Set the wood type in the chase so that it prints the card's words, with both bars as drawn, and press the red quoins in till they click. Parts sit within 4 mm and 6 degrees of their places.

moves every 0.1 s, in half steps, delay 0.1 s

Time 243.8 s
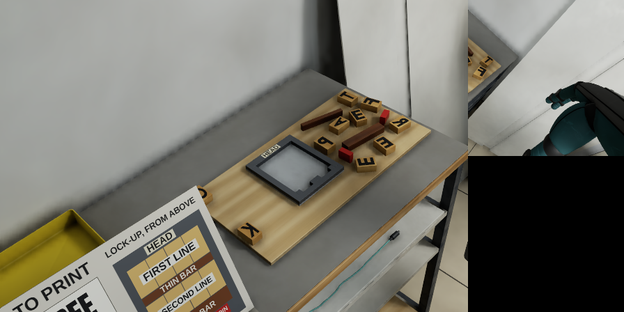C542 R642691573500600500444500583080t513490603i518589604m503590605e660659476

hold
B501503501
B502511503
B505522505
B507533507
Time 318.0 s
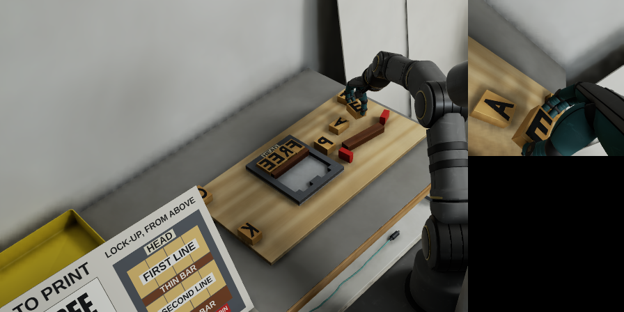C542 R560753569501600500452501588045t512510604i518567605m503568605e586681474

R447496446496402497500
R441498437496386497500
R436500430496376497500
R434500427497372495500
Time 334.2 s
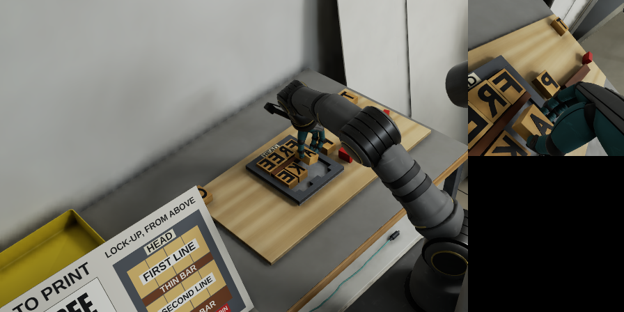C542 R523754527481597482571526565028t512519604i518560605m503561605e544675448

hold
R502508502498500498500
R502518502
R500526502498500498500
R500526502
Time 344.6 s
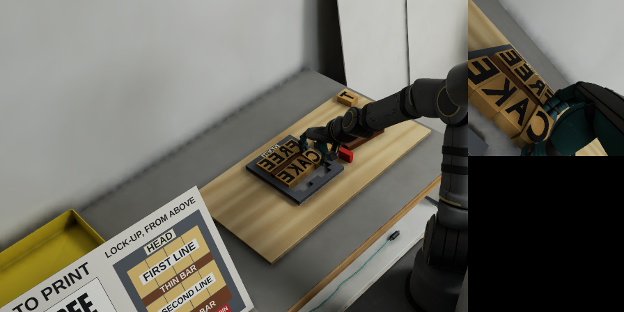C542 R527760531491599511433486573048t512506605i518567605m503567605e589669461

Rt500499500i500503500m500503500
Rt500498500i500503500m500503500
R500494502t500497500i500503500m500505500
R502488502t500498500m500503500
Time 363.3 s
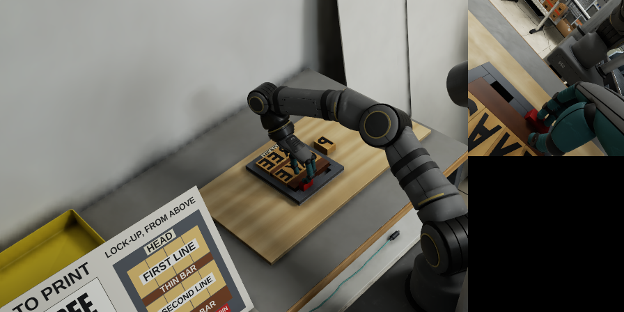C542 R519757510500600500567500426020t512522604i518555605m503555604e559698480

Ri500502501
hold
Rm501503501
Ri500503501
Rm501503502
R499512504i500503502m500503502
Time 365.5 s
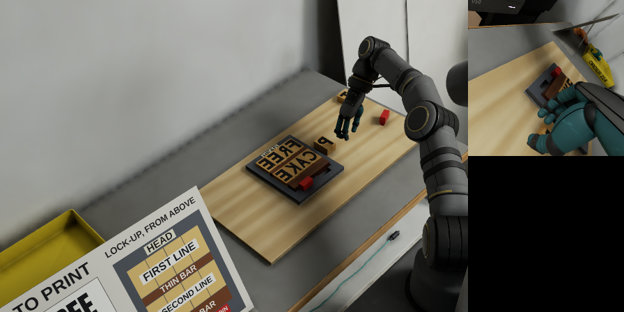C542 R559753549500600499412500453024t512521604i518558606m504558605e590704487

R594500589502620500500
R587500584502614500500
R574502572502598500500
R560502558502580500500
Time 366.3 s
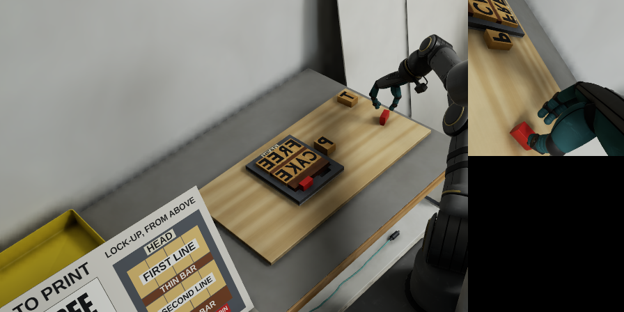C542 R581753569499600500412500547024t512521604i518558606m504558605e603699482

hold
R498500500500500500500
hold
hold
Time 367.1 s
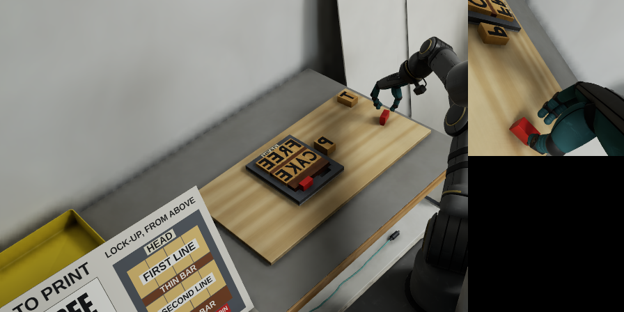C542 R581757570500600500412500548024t512521604i518558606m504558605e603700482

R498522500t500504500i500494500m500495500
R498514500i500494500m500495500
Rt500504501i500493500m500495500
Ri500493500m500495500
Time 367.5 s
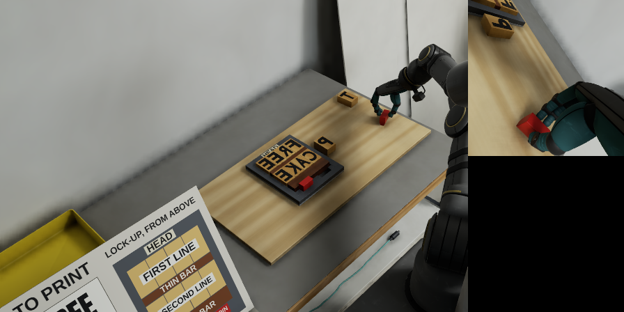C542 R581760570500600500412500548015t512525604i518553606m504553605e604701482

Rt500499500i500498499m500495500
Rt500503499i500496499m500499500
Rt501510497i500494498m500499499
R500498500t502516495i499491497m500498498
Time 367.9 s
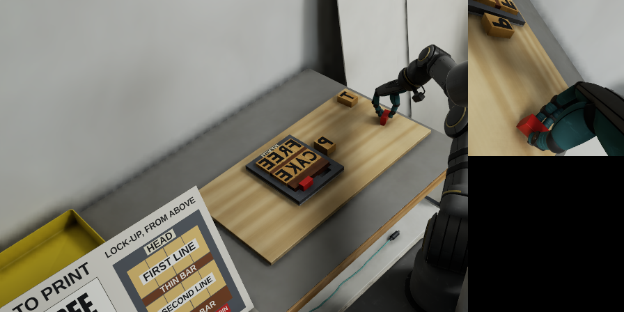C542 R581760570500600500412500548013t512524605i518549606m504550606e604701482

R500492500t502517495i499490496m500496498
R500484500
R496470497t502515496
R489460490500502500500
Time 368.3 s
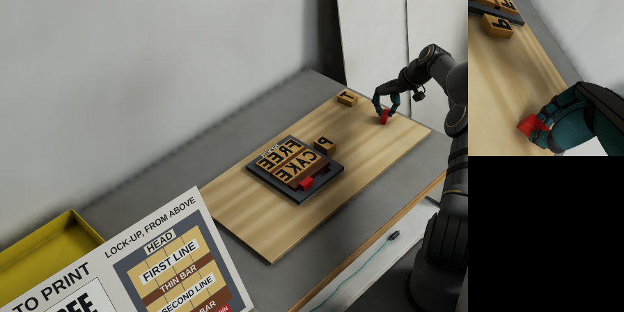C542 R581758570500600500412500548011t512526604i518549606m504551605e604700482

R472454472498506500500
R453456450498510502500
R427470422495514503500
R406484399493518505500
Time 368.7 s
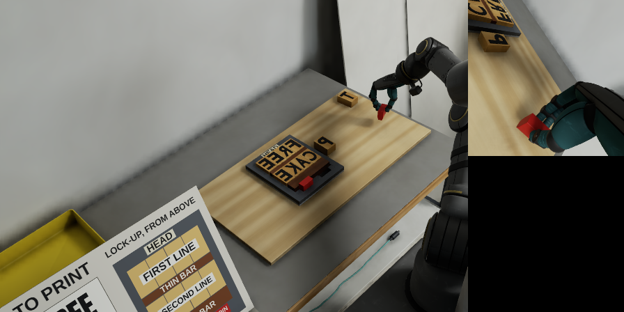C542 R575751564499600499414500552011t512526605i518549606m504551605e604687475

R392494385491520505500
R389498378491522505500
R387502378491522505500
R389502378493522505500
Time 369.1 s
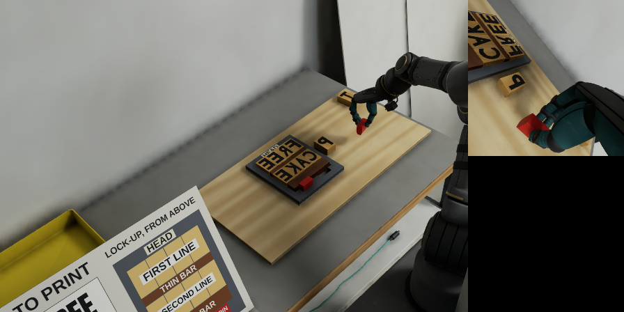C542 R554750541496600495423500564011t512526605i518549606m504551605e599671461

R396502385493520505500
R406502397493518505500
R429502423493514505500
R451502448495510503500
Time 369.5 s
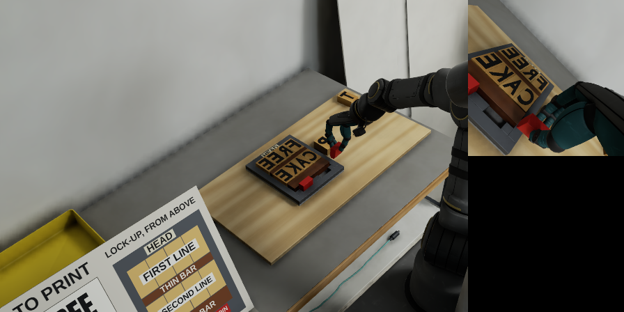C542 R538750524493599493430500572011t512526605i518549606m504551605e590663449

R476500474
hold
hold
hold
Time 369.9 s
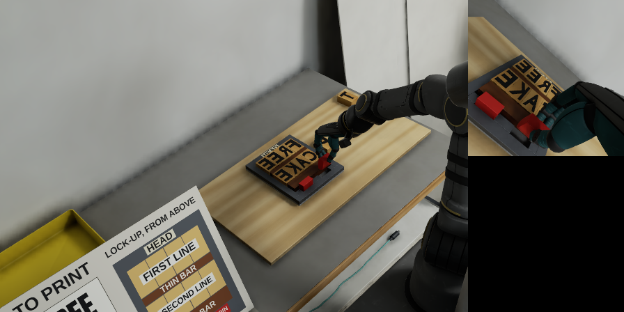C542 R534750518491599492433500574011t512526605i518549606m504551605e588662447

hold
hold
R500500502
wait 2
R497508504498502500500
R497516504498506500500
R497520504
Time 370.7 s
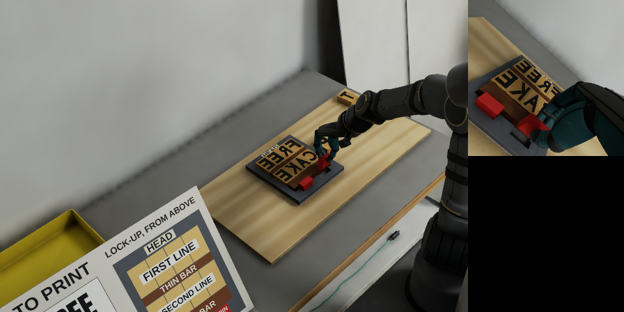C542 R533752519491599491434501575011t512526605i518549606m504551605e588662448

R498522500
R500522500500502500500
R500522500
R501514504
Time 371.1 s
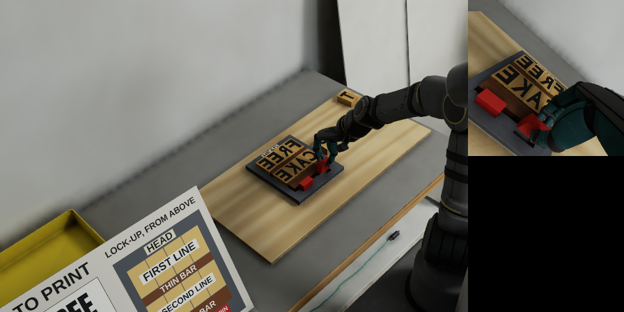C542 R533755519491599491435501576011t512526605i518549606m504551605e588663450

R503508505500500498500
R502506502508500489500
R496506497517500482500
R493506495517500484500
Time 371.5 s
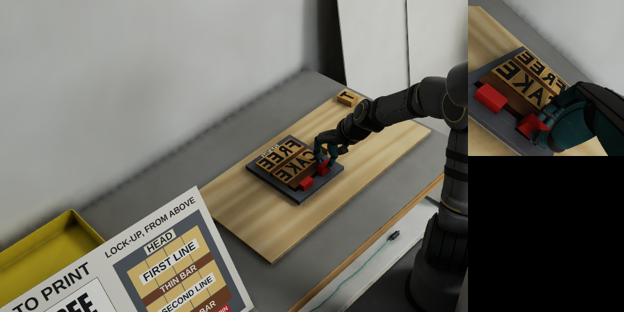C542 R534757519495600493435501576011t512526605i518549606m504551605e586663450

R494504499
R498504500
R498504502
hold
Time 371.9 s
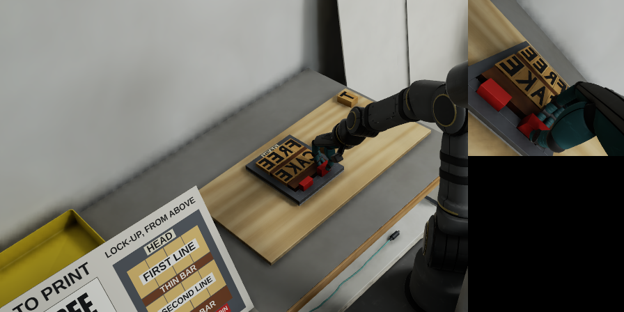C542 R533758519500600499435500576011t512526605i518549606m504551605e584662449

hold
R500500500
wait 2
R500502502t501511496i500492497
Rt500504499i500497499m500499499
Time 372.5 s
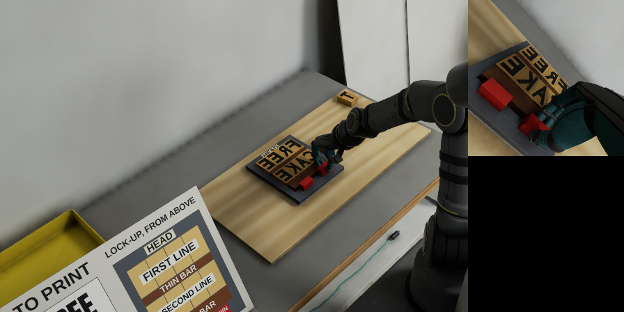C542 R533758519500600499435500576011t512526605i518549606m504551605e584662449

Rt500499500i500501500m500501500
R500500500t500499500m500502500
Rt500499500i500502500m500502500
Rt500498500i500502500m500503500
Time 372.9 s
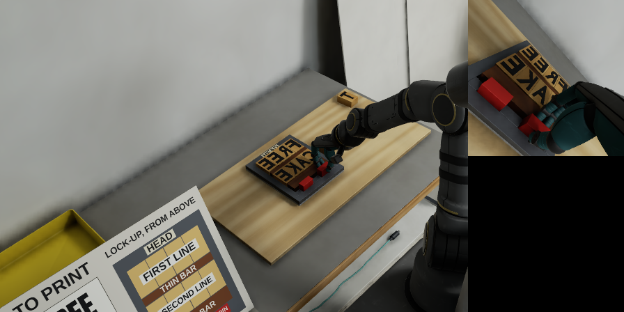C542 R533759519500600499435500576015t512524605i518551606m504553605e584662449

R500492502t501496500i500506500m500504500
R502484500t501497500
R505480493500496500500t501499500i500503500
R510484485500492500500t500501500
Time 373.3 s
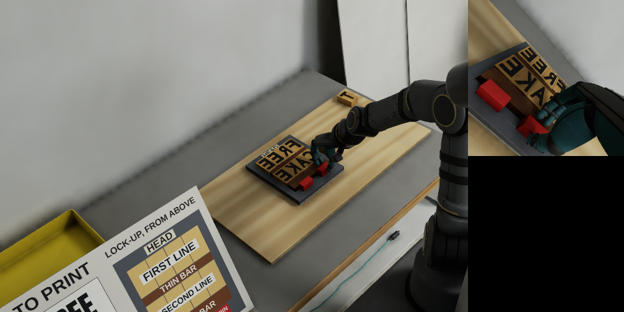C542 R533756518500600499434500575023t513521605i518557606m504556605e584662448

R513492482
R513500484
R508508489
R505510497
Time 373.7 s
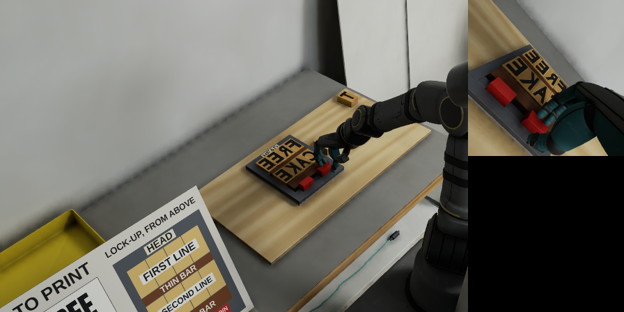C542 R535756516500600500432500574022t513522605i518557606m504556605e586661445

R502512500
R502514500500500500500
R502518500
R502520498i499500500
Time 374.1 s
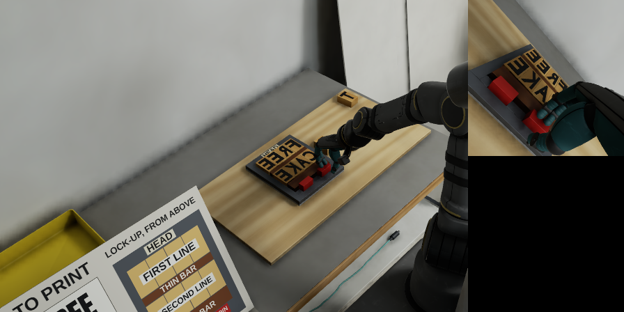C542 R535757516499600501432499574021t513522605i518555605m504556605e586661446

Ri499501500
hold
hold
R504502499i500502501
R506486499t500498500i500505501m500505501
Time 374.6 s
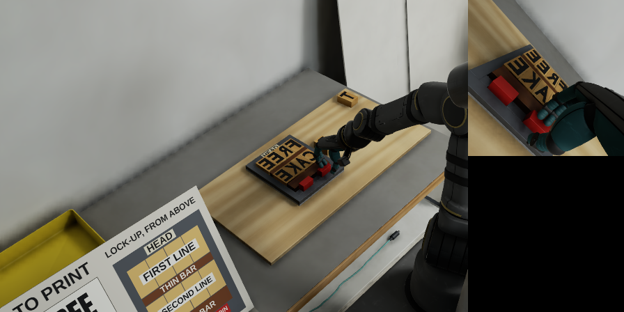C542 R535757516499600501432499574021t513522605i518556605m504556605e587661446

R510454503t500492500i500512501m499511501
R513420508t500487500i500516500m500515500
R524398516t500486500i500513500m500513500
R533392521
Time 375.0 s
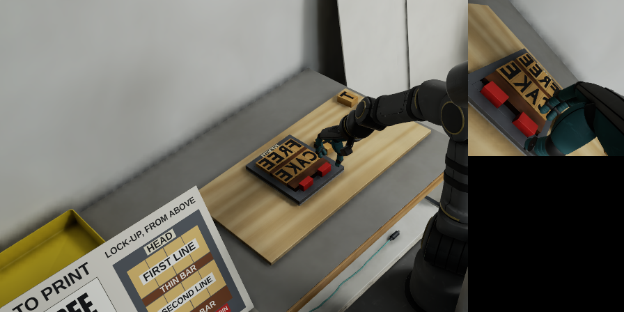C542 R538743517500600500432500574050t512509605i518572606m503572606e583659437

R546394529
R552400532
R546420531
R535444523
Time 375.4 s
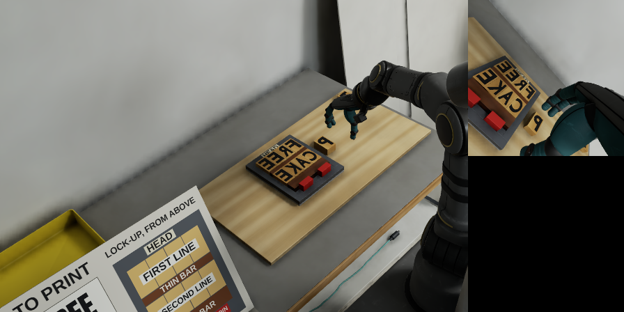C542 R546728522500600500432500574055t512506605i518573606m503573606e580658431

R520470513
hold
R502498502
hold
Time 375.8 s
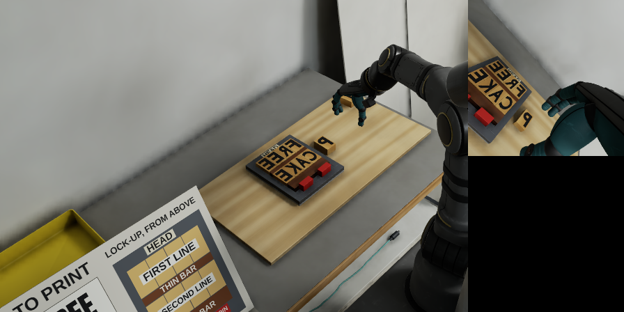C542 R548724524500600500432500574055t512506605i518573606m503573606e580658432

hold
hold
hold
hold
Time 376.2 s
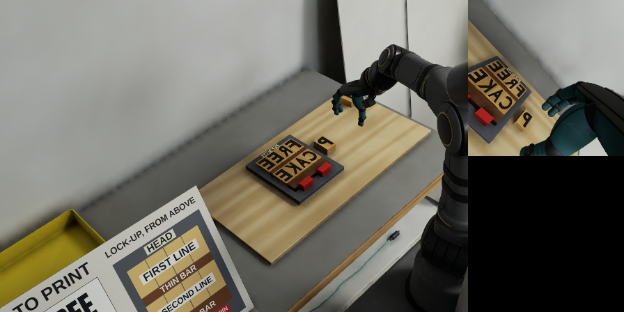C542 R548724524500600500432500574055t512506605i518573606m503573606e580658432

hold
hold
hold
hold
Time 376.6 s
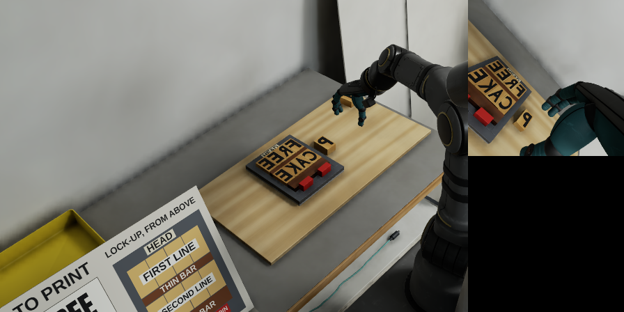C542 R548724524500600500432500574055t512506605i518573606m503573606e580658432

done
